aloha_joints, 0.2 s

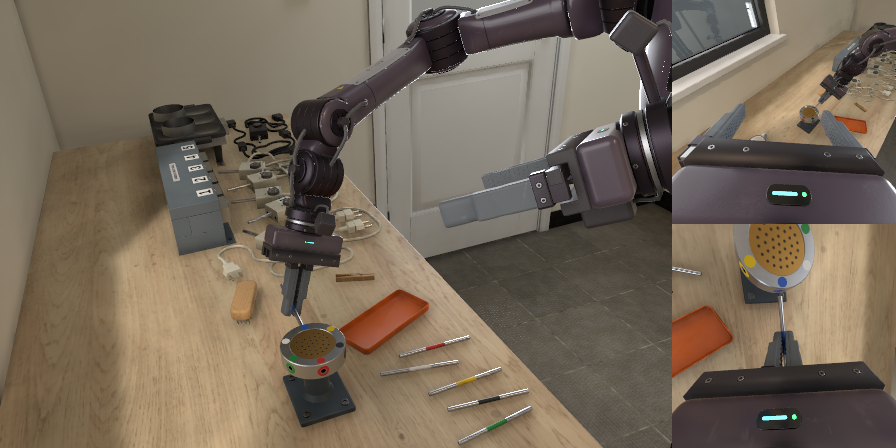R joints 69 45 -85 76 -51 -5 -161, 626 -204 83, 34 30 -89, 93 5 37, 5. L joints 26 61 -8 137 -56 -17 -101, 499 121 394, 71 -58 -40, -69 -69 -22, 110. Torso joints 839. Camera 730 530 624, -21 -85 -48, -96 28 -7
[0.459, 1.063, -0.148, 2.385, -0.974, -0.302, -1.755, 1.00, 1.211, 0.787, -1.475, 1.331, -0.889, -0.088, -2.814, 0.04, 0.839]

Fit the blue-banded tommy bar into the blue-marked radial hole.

[0.459, 1.063, -0.148, 2.384, -0.974, -0.302, -1.755, 1.00, 1.209, 0.781, -1.475, 1.332, -0.887, -0.094, -2.808, 0.00, 0.839]
